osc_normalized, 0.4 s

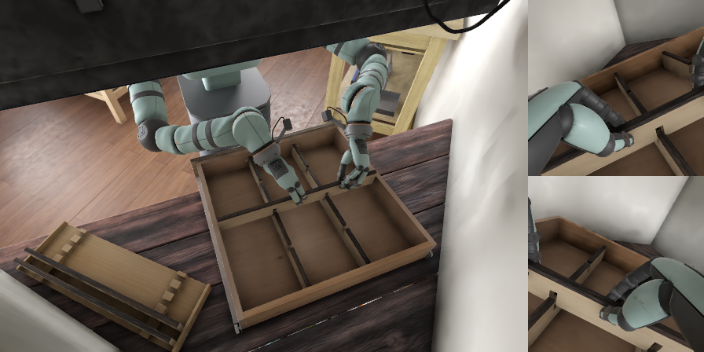R 640 45 904, 15 42 -89, 99 -5 14, 4, tips 13 32 104, 16 48 105, 2 48 105. L 642 156 902, 12 -45 -88, -99 -5 -11, 4, tips 12 -29 105, 16 -44 106, 4 -45 105. Base. Camera 997 -155 1452, -62 19 -76, 33 94 -3

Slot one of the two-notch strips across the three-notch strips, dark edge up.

[-0.001, 0.001, -0.080, 0.017, 0.011, -0.013, 1.00, 0.000, 0.000, 0.000, 0.000, 0.000, 0.000, 0.002, 0.006, 0.005, 0.002, 0.002, -0.073, 0.016, 0.012, 0.001, 1.00, 0.000, 0.000, 0.000, 0.000, 0.000, 0.000, 0.000, 0.000, 0.000, 0.000, 0.000, 0.000]
